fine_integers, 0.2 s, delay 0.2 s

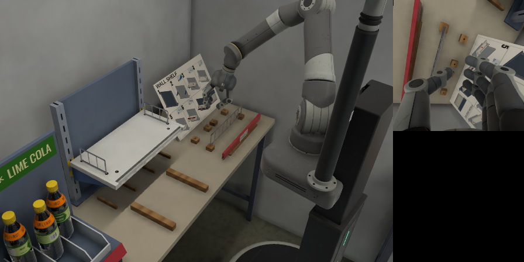R 594 -145 202, 24 12 -96, 86 44 27, 22, tips 0 -24 176, 30 22 178, 0 22 178, -30 22 179. Base. Camera -325 1100 1159, 51 -63 -59, -76 -65 3
59432,-14504,20166,15486,25475,3496,2243,0,-2408,17605,3034,2183,17804,0,2165,17830,-3034,2157,17851,0,0,0

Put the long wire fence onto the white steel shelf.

57302,-20381,15359,18493,23154,3095,2259,0,-2422,17601,3034,2194,17799,0,2177,17825,-3034,2168,17846,16,0,-1
